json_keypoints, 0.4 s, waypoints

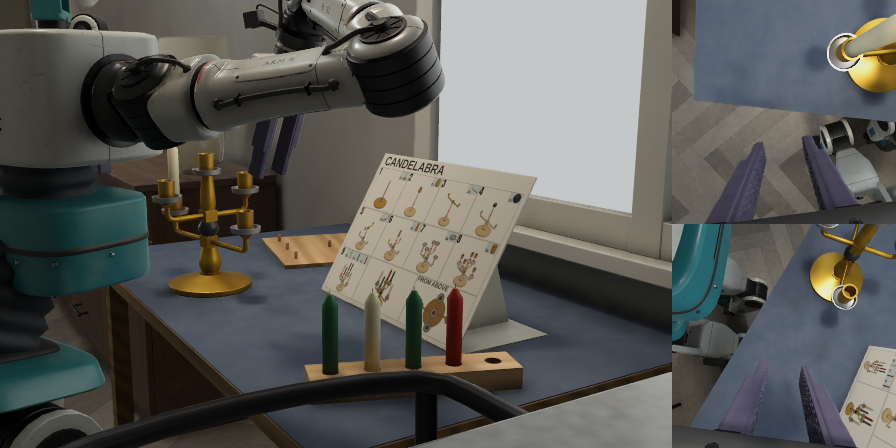R 268 -219 262, 3 35 -94, 100 -5 1, 37. L 347 302 218, 0 0 -100, -15 -99 0, 44. Base. Camera -581 -980 401, 78 59 -19, 60 -80 0
{"right": {"points": [264.3, -261.5, 374.3, 239.2, -217.9, 261.7, 295.8, -220.7, 262.3]}, "left": {"points": [347.7, 302.7, 337.7, 342.5, 270.7, 217.8, 352.3, 334.1, 217.6]}, "base": [0.0, 0.0, 0.000]}

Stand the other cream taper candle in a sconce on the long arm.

{"right": {"points": [218.8, -395.3, 342.6, 186.0, -371.5, 226.2, 242.0, -362.4, 226.1]}, "left": {"points": [347.8, 302.4, 337.7, 342.7, 270.5, 217.8, 352.5, 334.0, 217.7]}, "base": [0.1, 0.0, 0.000]}
